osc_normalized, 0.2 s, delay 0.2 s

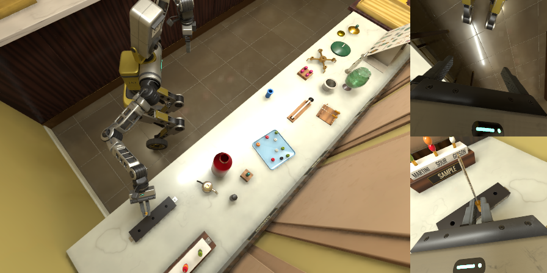R 40 -831 917, 8 -84 -54, -98 -16 11, 11. L 278 27 1124, 0 0 -100, 0 100 0, 110. Base. Camera 282 -855 1905, 6 38 -92, 100 -7 4

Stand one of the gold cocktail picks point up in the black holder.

[-0.064, -0.102, -0.023, -0.005, -0.020, -0.019, 1.00, 0.000, 0.000, 0.000, 0.000, 0.000, 0.000, -1.00, 0.000, 0.000, 0.000]
